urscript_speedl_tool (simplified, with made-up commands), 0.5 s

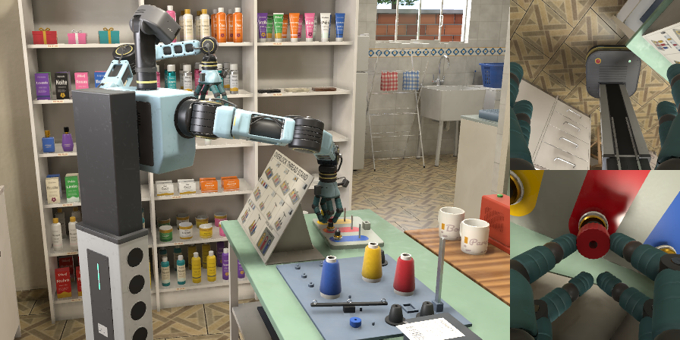R 241 605 1769, 1 100 0, 55 0 -84, 22, tips 18 -20 131, 19 18 131, -19 9 128, -19 -9 128. L -170 254 2067, 0 100 0, 77 0 -64, 112, tips 19 66 131, 19 -66 131, -19 -66 131, -19 66 131. Base. Camera 672, 0 24 97, 100 1 0

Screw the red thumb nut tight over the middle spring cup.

right: speedl(in_tool([0.006, -0.036, -0.002, 0.01, 0.00, 1.15]), a=5)
right: rq_move(238)
right: set_thumb([0.000, 0.000, 0.000])
right: set_index([0.000, 0.000, 0.000])
right: set_middle([0.000, 0.000, 0.000])
right: set_ring([0.000, 0.000, 0.000])
left: speedl(in_tool([0.000, 0.001, 0.000, 0.00, 0.00, 0.00]), a=5)
left: rq_move(0)
left: set_thumb([0.000, 0.000, 0.000])
left: set_index([0.000, 0.000, 0.000])
left: set_middle([0.000, 0.000, 0.000])
left: set_ring([0.000, 0.000, 0.000])
set_base([0.000, 0.000, 0.000])
